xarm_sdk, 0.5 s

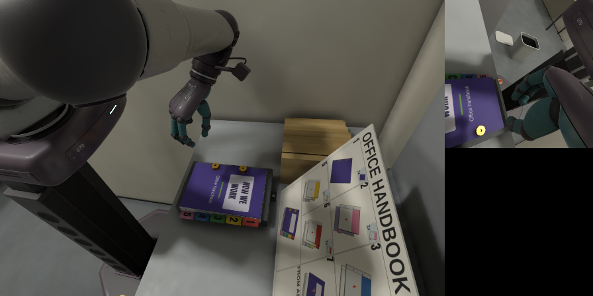R 329 114 192, 0 0 -100, -66 -75 0, 26, tips 15 26 124, 23 67 125, 6 67 125, -10 40 66, -22 39 60. Base. Camera 535 -267 586, -25 64 -72, 97 22 -13
arm.set_servo_cartesian([328.9, 114.3, 191.8, 179.8, 0.0, -41.1])
arm.set_gripper_position(230)
arm.move_thumb(15.0, 26.4, 124.5)
arm.move_index(23.4, 67.3, 125.2)
arm.move_middle(6.0, 67.4, 125.1)
arm.move_ring(-10.0, 40.1, 65.9)
arm.move_little(-21.6, 39.4, 59.6)
base.move(0.0, 0.0, 0.0)

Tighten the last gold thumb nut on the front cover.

finish()
